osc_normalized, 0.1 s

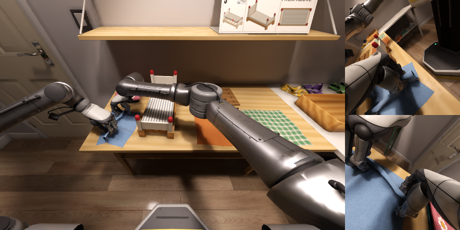R 621 297 796, 0 1 -100, 6 100 1, 42, tips 13 16 134, 25 76 136, 7 73 135, -11 73 132. L 472 311 821, 0 0 -100, 13 99 0, 0, tips 18 -46 133, 25 -60 135, 7 -58 135, -11 -54 131. Base. Head 0 45. Camera 136 3 1277, 70 0 -71, 0 -100 0

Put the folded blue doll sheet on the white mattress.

[0.000, 0.000, 0.000, 0.000, 0.000, 0.000, 0.38, 0.001, 0.007, 0.000, 0.000, -0.012, 0.000, 0.000, -0.010, 0.000, 0.000, -0.012, 0.000, 0.000, 0.000, 0.000, 0.000, 0.000, 0.000, 1.00, 0.000, 0.000, 0.000, 0.000, 0.000, 0.000, 0.000, 0.000, 0.000, 0.000, 0.000, 0.000, 0.000, 0.000, 0.000, 0.000, 0.000]
